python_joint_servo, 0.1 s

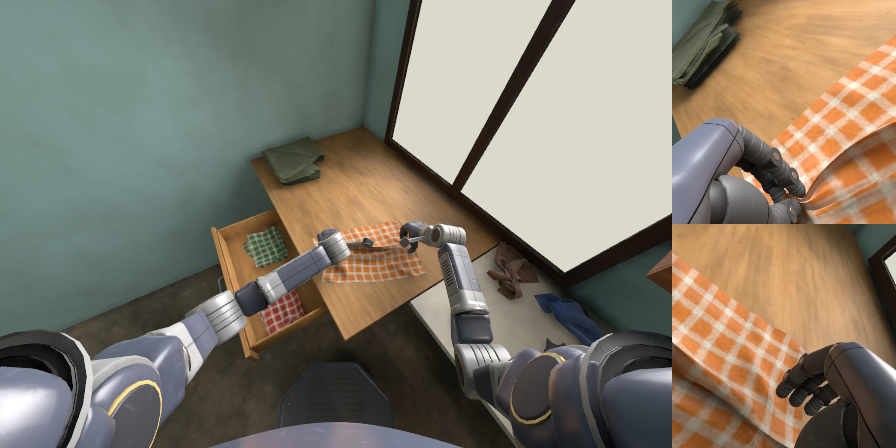R joints 41 23 -40 72 25 -53 -18, 565 -263 805, 2 0 -100, 98 19 2, 48, tips 15 16 124, 21 79 125, 4 80 125, -13 78 121, -28 80 109. L joints 7 34 -66 69 -5 -68 68, 534 7 804, 1 1 -100, -99 -14 -2, 0, tips 15 -41 123, 25 -51 125, 6 -52 124, -10 -43 56, -22 -41 51. Torso joints 653. Base. Head 0 52. Camera 109 -1 1507, 62 0 -79, 0 -100 0
right.servo_j([0.712, 0.401, -0.694, 1.257, 0.440, -0.927, -0.309])
right.gripper.move(0.048)
right.move_thumb(0.015, 0.016, 0.124)
right.move_index(0.021, 0.079, 0.125)
right.move_middle(0.004, 0.080, 0.125)
right.move_ring(-0.013, 0.078, 0.121)
right.move_little(-0.028, 0.080, 0.109)
left.servo_j([0.117, 0.588, -1.144, 1.200, -0.084, -1.188, 1.193])
left.gripper.move(0.000)
left.move_thumb(0.015, -0.041, 0.123)
left.move_index(0.025, -0.051, 0.125)
left.move_middle(0.006, -0.052, 0.124)
left.move_ring(-0.010, -0.043, 0.056)
left.move_little(-0.022, -0.041, 0.051)
torso.move(0.653)
base.move(0.000, 0.000, 0.000)
head.move(0.001, 0.906)

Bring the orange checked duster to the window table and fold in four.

right.servo_j([0.691, 0.427, -0.692, 1.203, 0.455, -0.905, -0.308])
right.gripper.move(0.038)
right.move_thumb(0.016, 0.027, 0.122)
right.move_index(0.021, 0.072, 0.124)
right.move_middle(0.004, 0.076, 0.124)
right.move_ring(-0.013, 0.077, 0.121)
left.move_thumb(0.020, -0.073, 0.105)
left.move_index(0.019, -0.033, 0.116)
left.move_middle(0.005, -0.036, 0.115)
left.move_little(-0.022, -0.041, 0.052)
